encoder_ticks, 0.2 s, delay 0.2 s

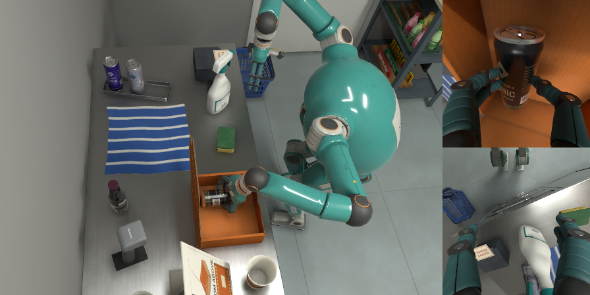R joints 151 42 -76 96 126 -97 1, 370 36 176, 0 0 -100, 0 100 0, 126, tips 0 -75 146, 12 74 147, -12 74 147. L joints 118 138 -86 120 -70 70 121, 379 494 42, 37 -11 -92, -34 91 -24, 49, tips 0 33 145, 12 -33 147, -12 -32 147. Torso joints 367. Base. Camera 343 1092 1307, 6 -53 -85, -97 -22 7
3764,2529,1187,3145,3483,947,2055,126,0,-75,146,12,74,147,-12,74,147,3391,3614,1066,3409,1254,2845,3419,49,0,33,145,12,-33,147,-12,-32,147,367,0,0,2048

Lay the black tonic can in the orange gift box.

3764,2529,1187,3145,3483,947,2055,126,0,-75,146,12,74,147,-12,74,147,3386,3616,1056,3412,1251,2832,3416,56,0,37,146,12,-37,147,-12,-37,147,367,0,0,2048
